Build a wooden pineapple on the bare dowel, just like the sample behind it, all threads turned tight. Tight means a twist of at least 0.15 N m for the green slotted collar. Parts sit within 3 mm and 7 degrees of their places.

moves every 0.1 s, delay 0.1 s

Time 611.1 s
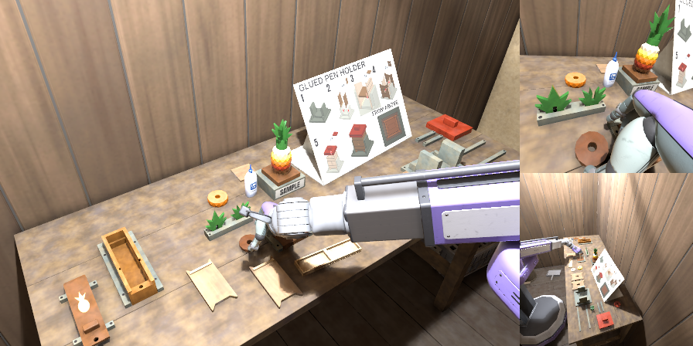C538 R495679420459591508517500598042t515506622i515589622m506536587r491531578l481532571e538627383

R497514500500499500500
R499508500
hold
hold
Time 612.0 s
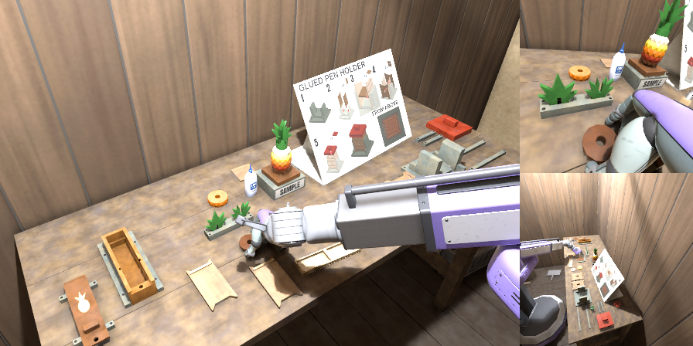C538 R493685420459591507517500599032t515512622i515583623m506536587r491531578l481532571e536632383

Ri500492500
Rt500495500i500502500m500500499l501500500
Rt501504499i501497500m500499497r500499497l501500498
Rt501512498i501489500m500498496r500499496l502499496
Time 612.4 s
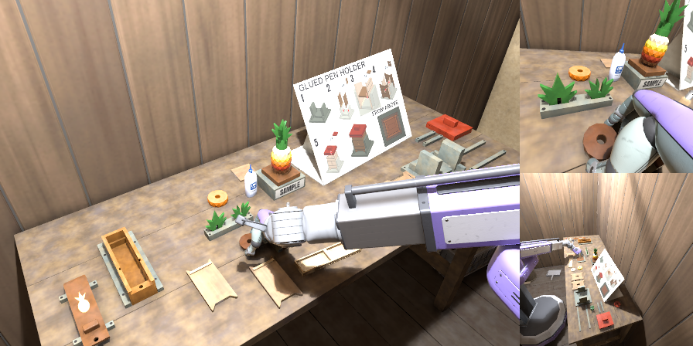C538 R493685420459591507517500599029t515513623i515579623m506536587r491531578l482532570e536632383

Rt501517497i501482498m500498496r500499496
Rt501516497i501482498m500498496r500499496l502500496
Rm500498496r500499496l502500496
Rt501522495i502477496m500499496r500499496
Rm500499496r500499496l501499496
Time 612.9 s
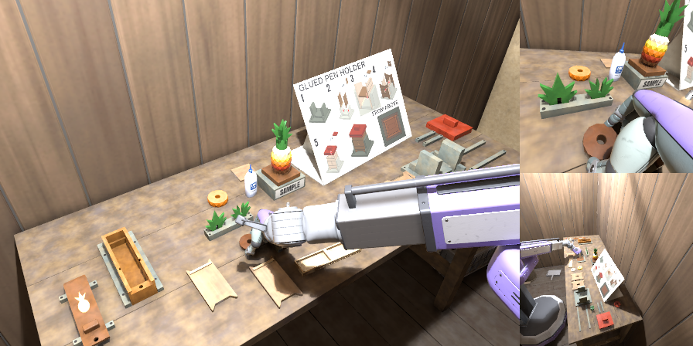C538 R493685420459591507517500599024t515515622i515576623m506533581r492530573l483531565e536632383

Rm501499496r500499496l500499496
Rm501499496r500499496
R501493500i503478497m500499496r500499496l500500497
R501482500m500499496r500499496
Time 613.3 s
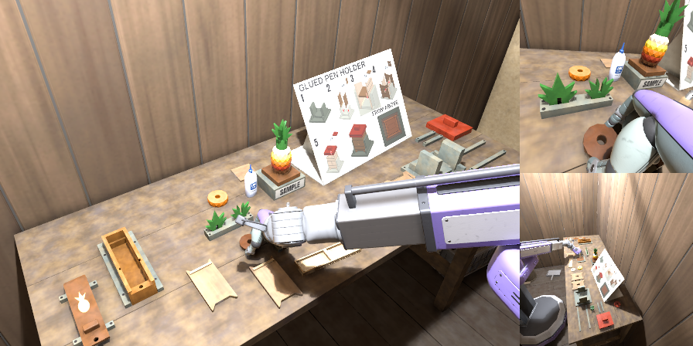C538 R493685420459591507517500599023t515515622i514576623m507532576r492529569l483530560e536632383

R502470501500501500500
R504463501500503500500m500500497r500500497l501501499
R508458501500505500500
R511453500500508500500
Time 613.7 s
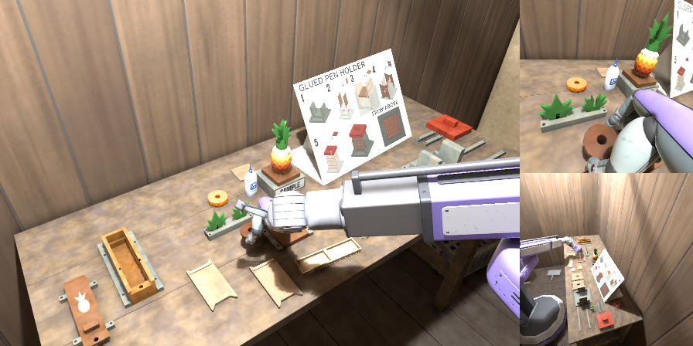C538 R494673420459591508519500598023t515516622i514576623m507532572r492528566l483531557e536624383

R516448501500511500500m500501498r500501498
R521447502500512500500
R530454503500513500500
R541467504501514500500t501521496i504479497r500500498
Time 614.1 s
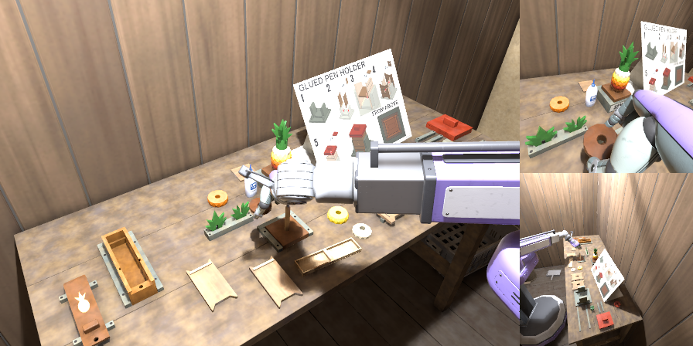C538 R501653421461591514533500594023t515516622i514576623m507532570r492529565l483531557e539607382

R549485505501514500500
R550503506500512500500
R543515506500510500500
R532518504500508499500
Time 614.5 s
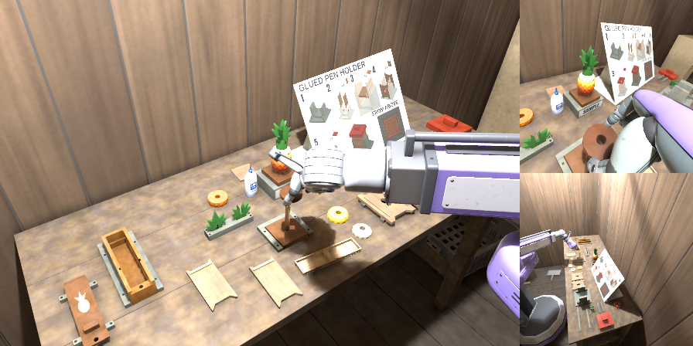C538 R519649423463591521549500587024t514516622i517576623m507533570r492529564l483531557e550601381

R520513502500506499500t503522495i501478496
R509506501
hold
hold
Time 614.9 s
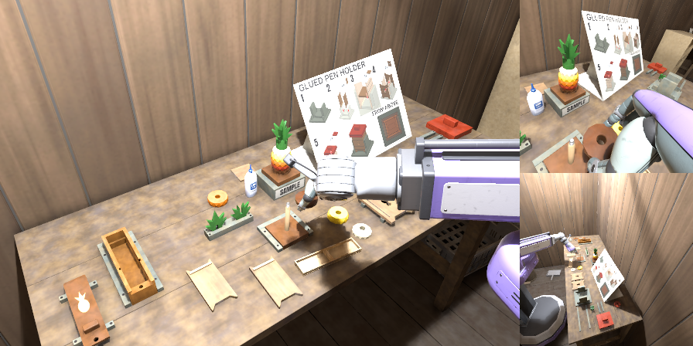C538 R526653424465591523555500584024t514516622i516576623m507533570r492529564l483531557e556605381

hold
R491502506500502500500
R481504512499505501500
R477507515499506501500
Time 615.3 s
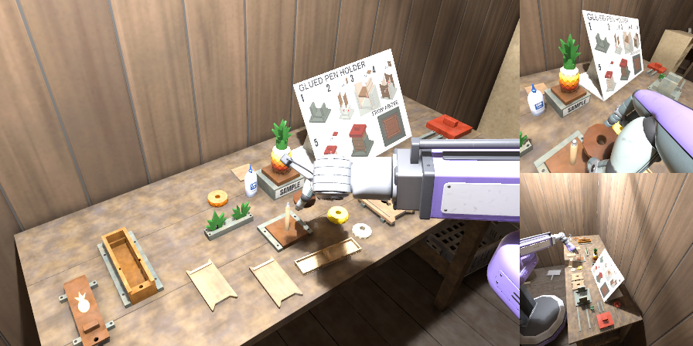C538 R524654425465591524556500583024t514516622i516576623m507533570r492529564l483531557e554606382

R480508514499505501500
R488511509
R494513504
R499515501
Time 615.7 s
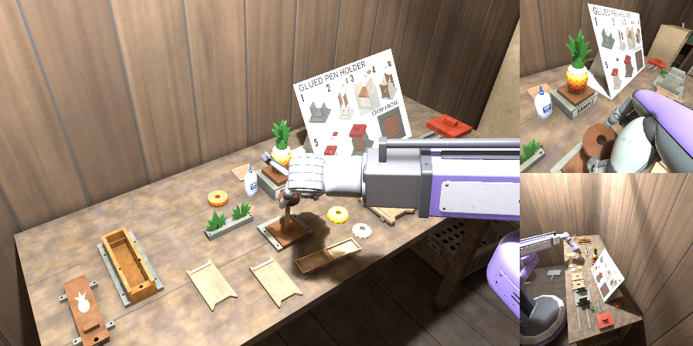C538 R517658430466591524561501580024t514516622i516576623m507533570r492529564l483531557e544608387

R501516500
R502522500t504522495
R501528500
R501534500
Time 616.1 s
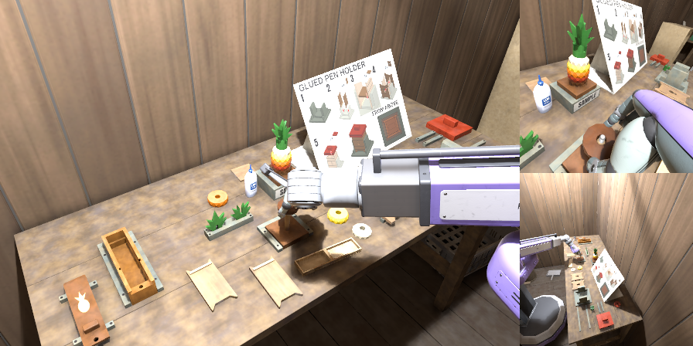C538 R516666430466591525560501580024t515515622i516576623m507533570r492529564l483531557e543615387

R500534500
R501529500
R501521500
R501511500
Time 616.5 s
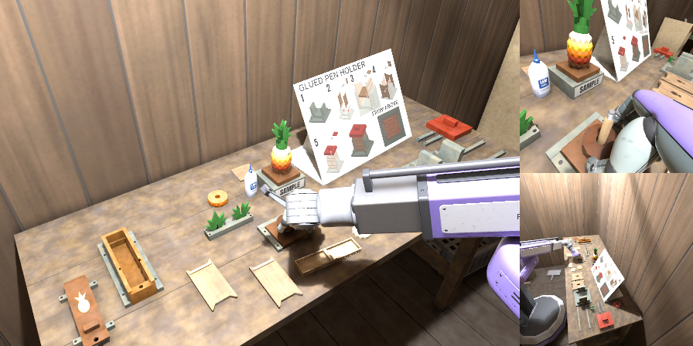C538 R516679430466591525560501580024t516515622i515575623m507533570r492529564l483531557e543626387

hold
hold
Rt501517497i501484498
Rt500506499i500495499r500500499
Rt500499500i500501500r500500501
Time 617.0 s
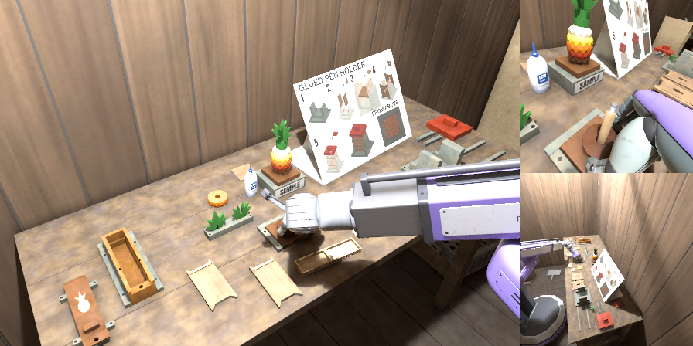C538 R516681430466591525560501580024t516515622i515576623m507533570r492529564l483531557e543628387

Rr499500500
Rt500499500r500500499
Rt500499500i501500500r500500499
Rt500497500i500502500
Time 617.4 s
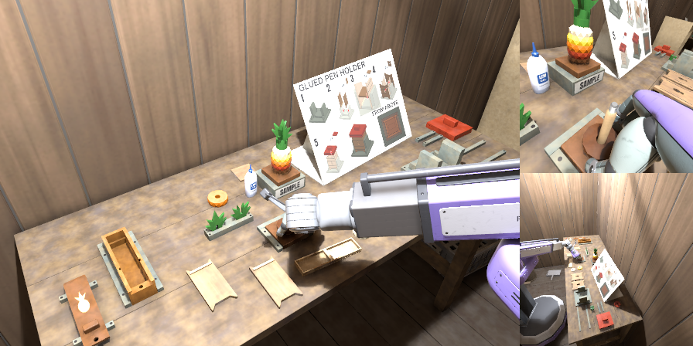C538 R516681430466591524560501580027t516513622i515578623m507533570r492528565l484531557e543628387

Rt500494500i500508500m500500505r500500503l500499503
Rt500492499i500511499m499501510r499501506l499500505
Rt499491500i500511499m499501511l499501510
Ri500508499m499502510l499501508
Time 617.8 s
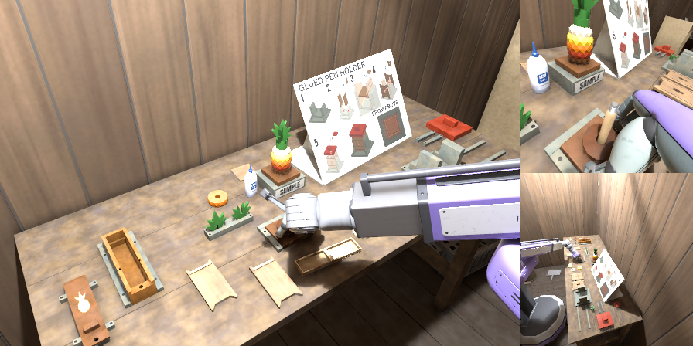C538 R516681430466591524560501580036t516508622i516584623m507533574r492529568l483531559e543628387

Rt499497500m500503508r500501503l500500504
R501497500t500500499r500501503l500501502
R505487498t500501500m500502503r500501503l500501502
R509476496r500501503l500501502
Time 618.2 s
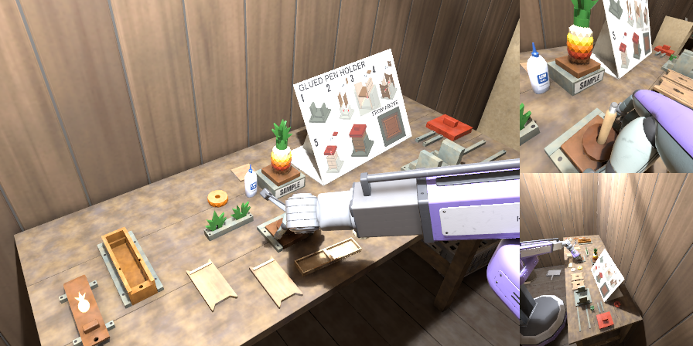C538 R516681430466591524560501580046t515502622i516592622m506535585r492530573l482531566e543628387

R516469499r500501503l500501502
R523469506l500500502
R533478520499500499500l500500503
R539487532
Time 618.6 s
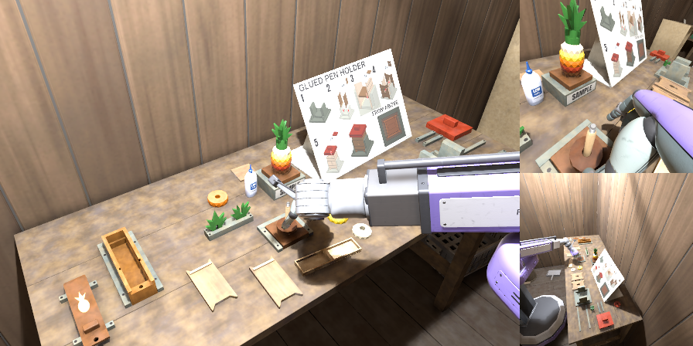C538 R522670430466591524560501580046t515503622i516592622m506536586r492531577l482533568e549619387

R541493540499501499500
R541494544500501499500
R538494545
R536493547
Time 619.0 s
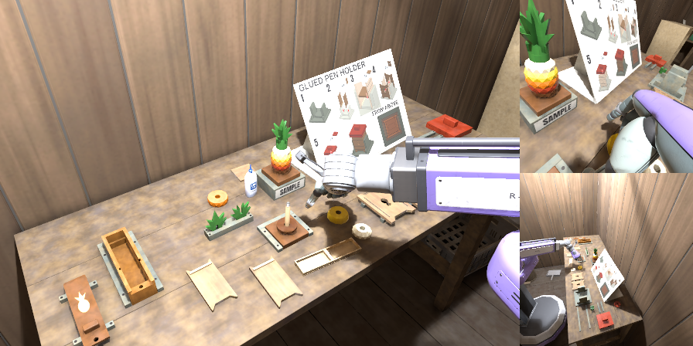C538 R538666444467592523561502579046t515503622i516592622m506536586r492531578l482532570e562615398

R533493549502501500500
R532493550502502501500
R531493551
R532492551502501502500
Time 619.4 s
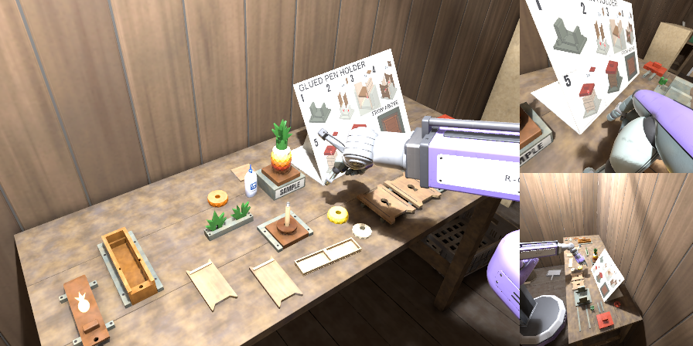C538 R550664461467591524561501579046t515503622i516592622m506536586r492531578l482532570e573613413

R534492550503499502500
R538493547503498502500
R541494545502497502500
R542494543502496502500
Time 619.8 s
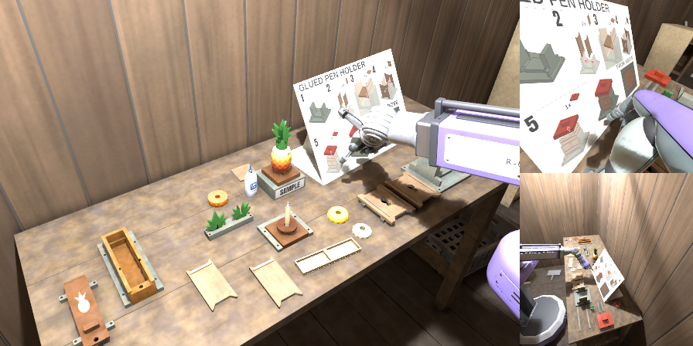C538 R565661483464590525560502580046t515503622i516592622m506536586r492531578l482532570e585611428

R544494541502494503500
R546495539503493503500
R549495537503492503500
R550496536503492503500
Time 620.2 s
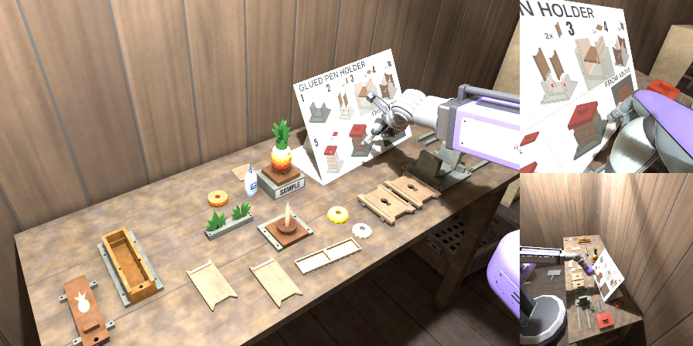C538 R582659499459588524554502584046t515503622i516592622m506536586r492531578l482532570e602610440

R551496535502491504500
R551496534502491504500
R551495533502491503500
R552496533503491503500
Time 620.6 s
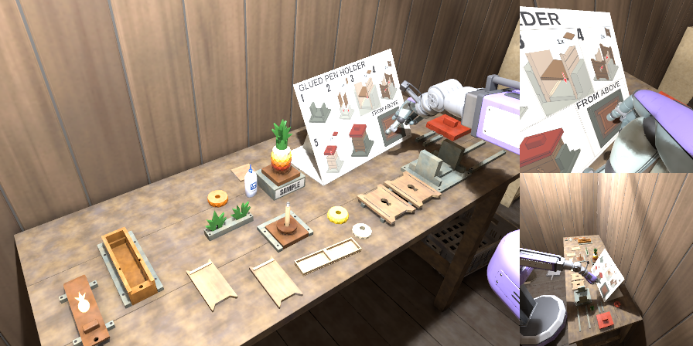C538 R601657512452585520543503590046t515503622i516592622m506536586r492531578l482532570e623610452

R551497534502490503500
R549499536502490503500
R546501539502491503500
R541505540502491503500
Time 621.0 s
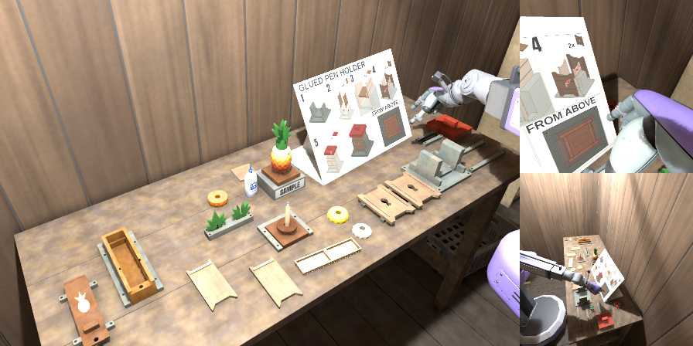C538 R621656526446583515530502595046t515503622i516592622m506536586r492531578l482532570e644611466

R535509541502492503500
R530512543502493502500
R523516544501494502500
R517519545501495502500
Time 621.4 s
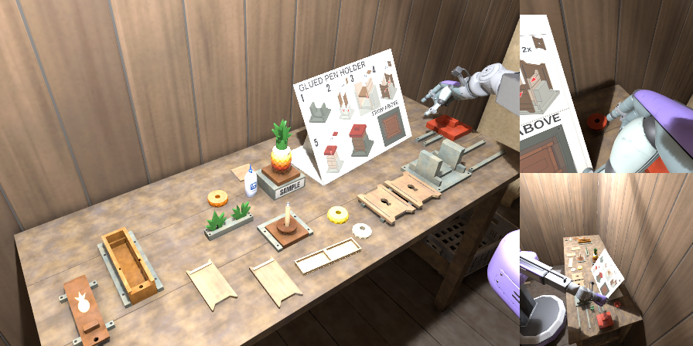C538 R636660542441580510518501598046t515503622i516592622m506536586r492531578l482532570e661616485

R510522545501496501500
R505523542501497501500
R500520534
R498515524
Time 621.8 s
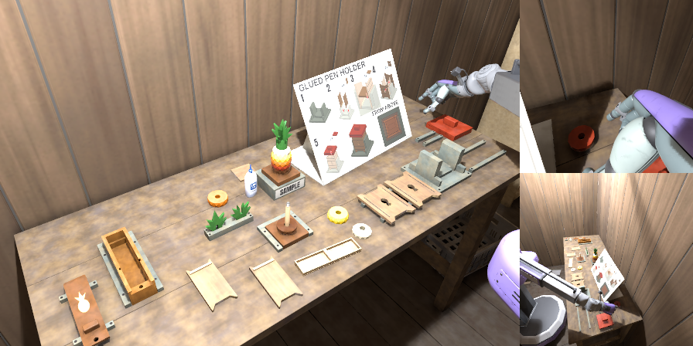C538 R641668560439579507512500599046t515503622i516592622m506536586r492531578l482532570e668625504

R497507511501500500500
R499502503
R500499499
hold
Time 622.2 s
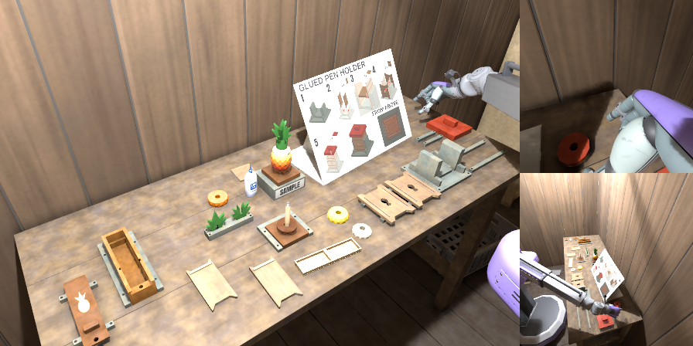C538 R640673567439579507511500599046t515503622i516592622m506536586r492531578l482532570e668629511

hold
hold
hold
R500499498
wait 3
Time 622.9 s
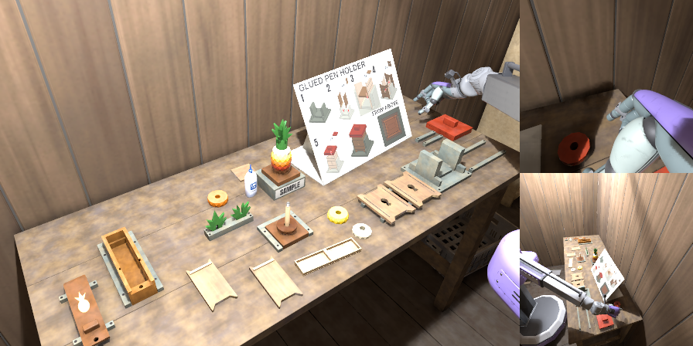C538 R640673567439579507511500599046t515503622i516592622m506536586r492531578l482532570e668629511

R490504501
R479510503
R473514504
R474515503
R480515502
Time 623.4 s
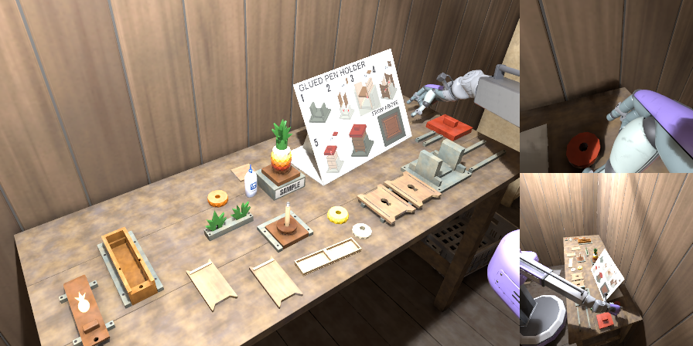C538 R634676568439579507511500599046t515503622i516592622m506536586r492531578l482532570e662632512

R487515501
R492515500
R495513500
R498508500
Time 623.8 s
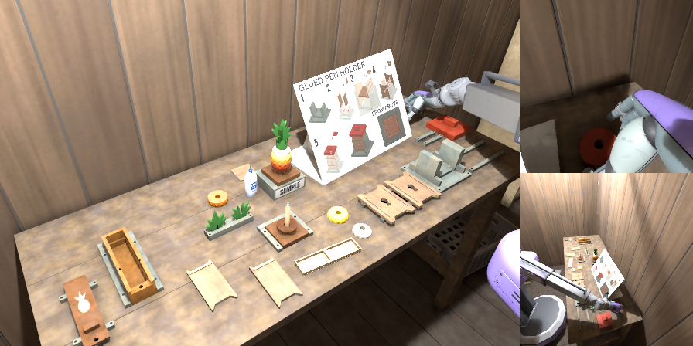C538 R627683569439579507511500599046t515503622i516592622m506536586r492531578l482532570e657638513

hold
hold
hold
R500499499t500502500i500497501
Rt500506500i500493501
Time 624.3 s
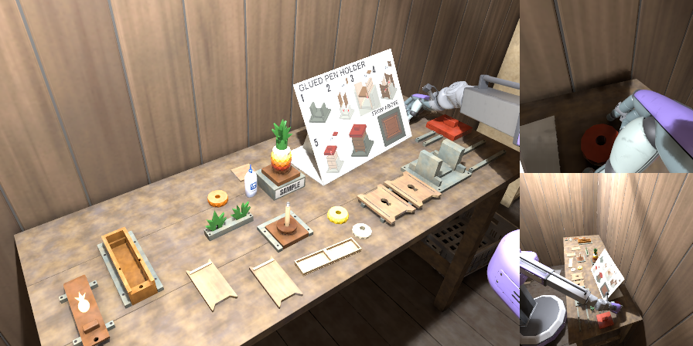C538 R627685569439579507511500599046t515503622i516592622m506536586r492531578l482532570e656640513

Rt500509499i500490501
Rt500510500i500489501
Rt500508500i500491501
Rt500506500i499493500
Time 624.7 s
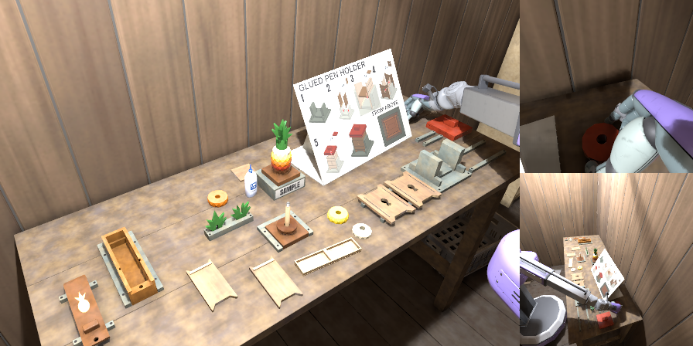C538 R627685569439579507511500599032t515512622i516581623m506536586r492531578l482532570e656640513

Rt500498500i500497500
Rt500502500i500490500m500499498r500499498l501500499
Rt501510499i502484499m500498496r500499496l501499496
Rt501516498i502483499m500498496l502499496
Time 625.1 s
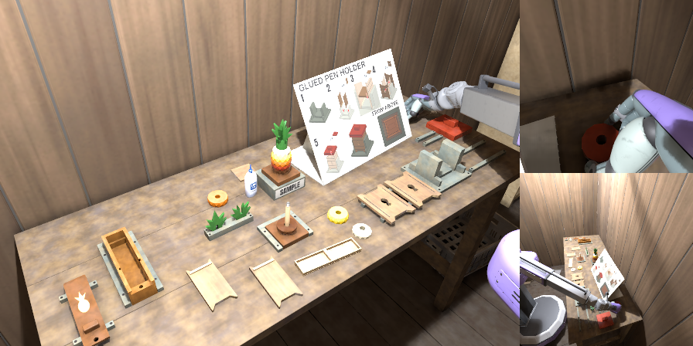C538 R627685569439579507511500599031t515511622i515578623m506536585r492531577l482532569e656640513

Rt501519497i502483498m500498496r500499496l502499496
Rt501523495i501479496m500498496r500499496l502500496
Rt501524495m501499496r500499496l501499496
Rt501523495i502477496m501499496r500499496l501499496
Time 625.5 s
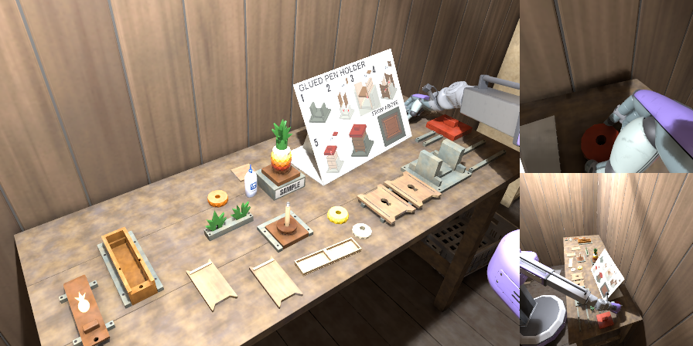C538 R627685569439579507511500599028t515512622i515577623m506533580r492530573l484531564e656640513

Rt501522496m500499496r500499496l500499496
R500496499m500499496r500499496
R501486499m500499496r500499496
R502474498m500499496r500499496l500501498
